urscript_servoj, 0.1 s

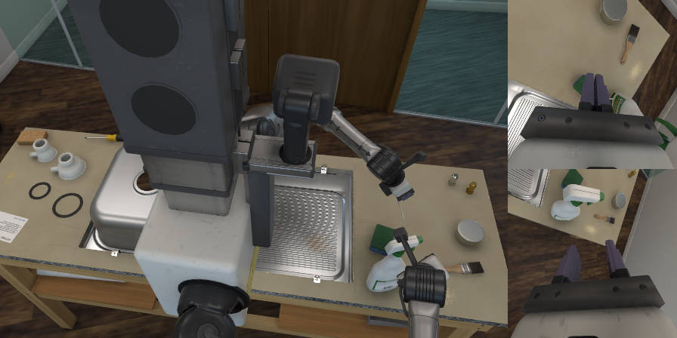R joints 73 25 -80 114 -115 60 -39, 467 60 366, 22 61 -76, 71 43 55, 42. L joints 25 66 -45 117 34 -66 -105, 483 390 224, 55 11 -83, 38 -92 13, 2. Torso joints 617. Base. Camera 186 -426 1273, -14 62 -77, 98 17 -3
servoj([1.2747, 0.4381, -1.3972, 1.9881, -2.0152, 1.0478, -0.6874]) # right
rq_move(141) # right
servoj([0.4312, 1.1595, -0.7785, 2.0493, 0.5863, -1.1543, -1.8412]) # left
rq_move(250) # left
set_torso([0.617])
set_base([0.000, 0.000, 0.0000])

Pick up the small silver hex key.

servoj([1.2225, 0.5056, -1.3652, 2.0322, -2.0856, 0.8260, -0.8953]) # right
rq_move(162) # right
servoj([0.5135, 1.1468, -0.7663, 2.1240, 0.7080, -1.1539, -1.9426]) # left
rq_move(254) # left
